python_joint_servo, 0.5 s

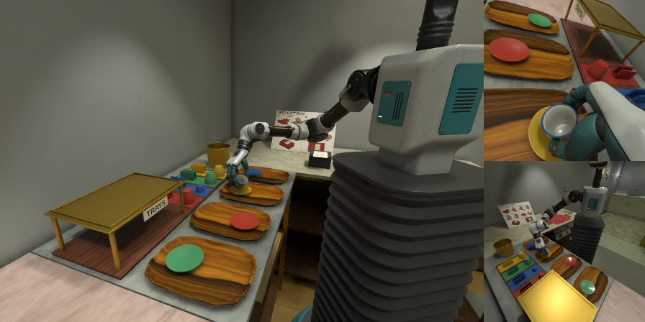R joints -2 53 107 77 -65 -16, 418 -359 53, -13 23 -97, 87 50 0, 44, tips 15 16 124, 24 75 126, 6 75 126, -10 42 56, -22 41 51. Torso joints 378. Base. Camera 578 501 445, -18 -93 -32, -98 18 2
arm.servo_j([-0.033, 0.927, 1.861, 1.344, -1.133, -0.275])
arm.gripper.move(0.044)
arm.move_thumb(0.015, 0.016, 0.124)
arm.move_index(0.024, 0.075, 0.126)
arm.move_middle(0.006, 0.075, 0.126)
arm.move_ring(-0.010, 0.042, 0.056)
arm.move_little(-0.022, 0.041, 0.051)
torso.move(0.378)
base.move(0.000, 0.000, 0.000)

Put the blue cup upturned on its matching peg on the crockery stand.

arm.servo_j([-0.209, 0.573, 2.153, 0.360, -1.105, -0.327])
arm.gripper.move(0.028)
arm.move_thumb(0.018, 0.048, 0.116)
arm.move_index(0.022, 0.060, 0.122)
arm.move_middle(0.006, 0.059, 0.121)
arm.move_ring(-0.011, 0.044, 0.055)
arm.move_little(-0.022, 0.042, 0.051)
